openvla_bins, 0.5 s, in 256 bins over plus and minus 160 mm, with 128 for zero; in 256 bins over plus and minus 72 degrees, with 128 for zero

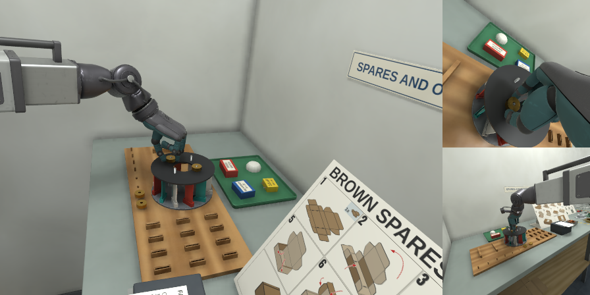R -135 25 789, -10 89 44, 98 2 18, 4, tips 15 31 122, 16 66 123, 6 33 78, -9 29 70, -17 31 60. Base. Camera 1335, 9 -90 -43

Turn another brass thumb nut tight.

128 128 128 119 214 169 0 129 129 128 128 128 128 128 128 125 128 128 124 128 128 127 128 128 128
